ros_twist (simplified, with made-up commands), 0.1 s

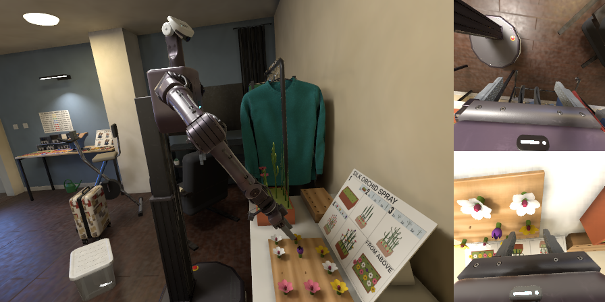R 477 -280 65, 58 -3 -82, 5 100 0, 58. L 46 364 210, 0 0 -100, 0 100 0, 110. Base. Camera 310 -1070 614, -7 97 -24, 99 4 -10

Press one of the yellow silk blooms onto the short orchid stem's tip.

right_twist: {linear: {x: 0.000, y: 0.000, z: 0.000}, angular: {x: 0.00, y: 0.00, z: 0.00}}
right_gripper: {position: 0.058}
left_twist: {linear: {x: 0.000, y: 0.000, z: 0.000}, angular: {x: 0.00, y: 0.00, z: 0.00}}
left_gripper: {position: 0.110}
cmd_vel: {linear: {x: 0.000, y: 0.000}, angular: {z: 0.00}}
